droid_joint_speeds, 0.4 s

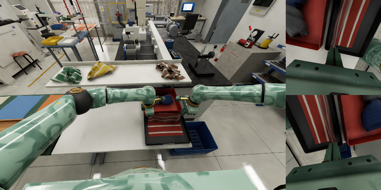R joints 86 53 -118 97 100 -60 -27, 437 -289 130, 5 12 -99, 100 -1 4, 2. L joints 73 0 -101 70 97 -80 7, 440 -67 129, 4 -10 -99, -100 0 -4, 2. Torso joints 452. Base. Head -3 48. Camera 112 -4 688, 67 -3 -74, -5 -100 0

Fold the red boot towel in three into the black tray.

[-0.14, 0.05, -0.10, 0.12, -0.67, 0.39, 0.28, 1.00, -0.10, 0.02, -0.17, 0.16, -0.52, 0.21, 0.27, 1.00, 0.000, 0.000, 0.000, 0.000, 0.00, 0.00]
